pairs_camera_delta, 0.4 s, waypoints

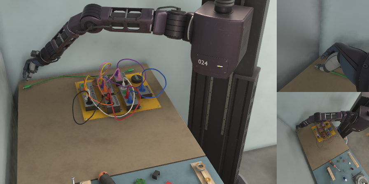R -500 -67 1533, -44 89 15, -62 -42 66, 9, tips 12 24 104, 13 54 105, 5 36 62, -8 34 55, -18 33 50. Base. Camera 829, -1 -84 -55

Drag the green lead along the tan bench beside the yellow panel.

position x=+0 y=+38 z=+25 grip=+1 thumb thumb_x=+0 thumb_y=+0 thumb_z=+0 index index_x=+0 index_y=+0 index_z=+0 middle middle_x=+0 middle_y=+0 middle_z=-1 ring ring_x=+0 ring_y=+0 ring_z=-1 little little_x=+0 little_y=+0 little_z=+0 | base forward=+0 left=+0 turn_left=+0.0
